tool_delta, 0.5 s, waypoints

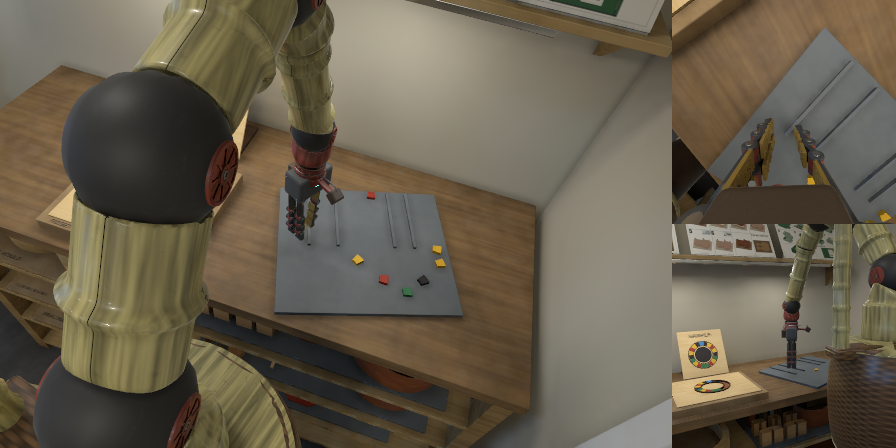R 17 815 675, -1 100 1, 70 0 71, 32. Base. Camera 1768, 9 76 64, 99 -11 0

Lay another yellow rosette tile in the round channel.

R386549513499499505500 B500500500
